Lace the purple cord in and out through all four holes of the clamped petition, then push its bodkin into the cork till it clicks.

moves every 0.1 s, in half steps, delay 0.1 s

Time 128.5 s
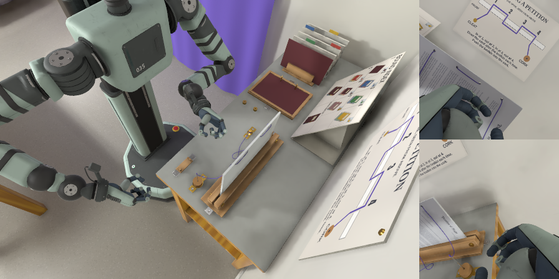C560 R450675312567536565559528424011t515523590i514556592m506537562r491533556e345619325 L500661344482504402402500518011t514477591i515444592m505463562r491466556e514679447

hold
hold
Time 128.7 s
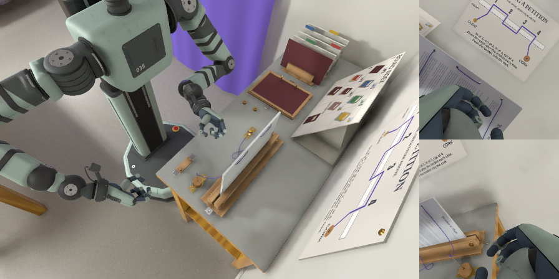C560 R450675312567536565559528424011t515523590i514556592m506537562r491533556e345619325 L500661344482504402402500518011t514477591i515444592m505463562r491466556e513679447

done
